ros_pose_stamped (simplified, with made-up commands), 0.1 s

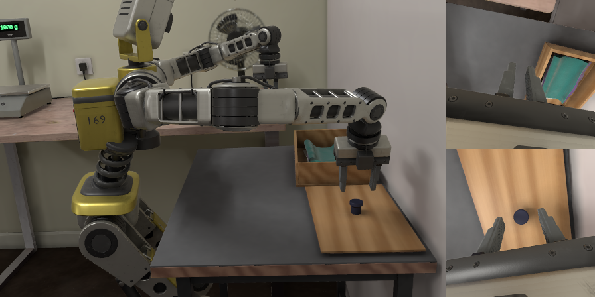R 526 -308 83, 5 31 -95, 98 -18 0, 56. L 448 241 183, 0 0 -100, 97 -24 0, 18. Base. Camera 134 -1260 491, 9 95 -29, 99 -11 -7
right_pose: {position: {x: 0.5265, y: -0.3078, z: 0.0826}, orientation: {x: -0.760, y: -0.631, z: -0.120, w: 0.102}}
right_gripper: {position: 0.0558}
left_pose: {position: {x: 0.4480, y: 0.2409, z: 0.1829}, orientation: {x: -0.789, y: -0.615, z: -0.001, w: 0.000}}
left_gripper: {position: 0.0179}
base: {forward: 0.0000, left: 0.0000, turn_left: 0.000}

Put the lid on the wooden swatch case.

right_pose: {position: {x: 0.5266, y: -0.3073, z: 0.0832}, orientation: {x: -0.760, y: -0.631, z: -0.119, w: 0.101}}
left_pose: {position: {x: 0.4480, y: 0.2408, z: 0.1832}, orientation: {x: -0.789, y: -0.615, z: -0.001, w: 0.000}}
base: {forward: -0.0002, left: 0.0000, turn_left: 0.000}
